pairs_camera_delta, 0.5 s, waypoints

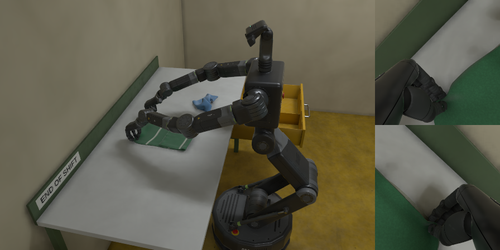R -238 -60 2107, -1 83 56, -99 -10 13, 0, tips 15 35 124, 22 50 125, 3 48 126, -13 47 122, -28 49 109. L -310 72 1916, 0 81 58, 91 25 -35, 2, tips 14 -31 125, 20 -47 125, 3 -49 126, -13 -47 122, -28 -49 110. Base. Camera 1932, -5 -83 -56

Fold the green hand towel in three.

R: position x=+44 y=-40 z=-45 rotation rx=+0.8 ry=-2.2 rz=+3.2 thumb thumb_x=+2 thumb_y=+23 thumb_z=-8 index index_x=-2 index_y=-13 index_z=-5 middle middle_x=+1 middle_y=-7 middle_z=-4 ring ring_x=+0 ring_y=+0 ring_z=+0 little little_x=+0 little_y=+1 little_z=+0 | L: position x=+43 y=-40 z=-44 rotation rx=+1.2 ry=-2.0 rz=+2.9 grip=-2 thumb thumb_x=+3 thumb_y=-26 thumb_z=-9 index index_x=-1 index_y=+12 index_z=-5 middle middle_x=+2 middle_y=+8 middle_z=-4 ring ring_x=+0 ring_y=+0 ring_z=+0 little little_x=+0 little_y=+0 little_z=+0 | base forward=+0 left=+0 turn_left=+0.0
